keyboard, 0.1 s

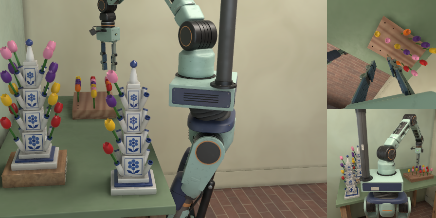R -245 413 2027, 2 100 1, -82 1 57, 42. Base. Camera 643, 1 29 96, 100 -3 0

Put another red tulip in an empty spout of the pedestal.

> a1 f14 w14
